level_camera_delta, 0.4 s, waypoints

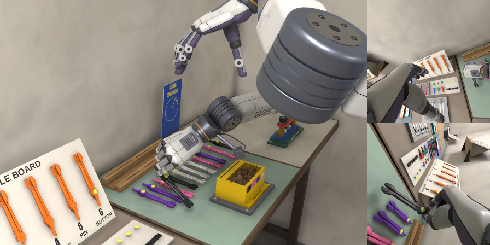R -37 541 947, -56 76 33, -53 -3 -85, 0, tips 15 36 124, 16 56 126, 7 45 64, -10 42 57, -22 42 52. L 61 211 769, 0 100 0, 98 0 -18, 96, tips 15 12 123, 21 -106 124, 4 -106 125, -13 -107 122, -28 -104 102. Base. Camera 643, 1 39 92, 100 -4 0

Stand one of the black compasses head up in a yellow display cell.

R575445506519499534501t501510497i502489496m500499500r500501500l501499500 L500500500500500500500 B500500500
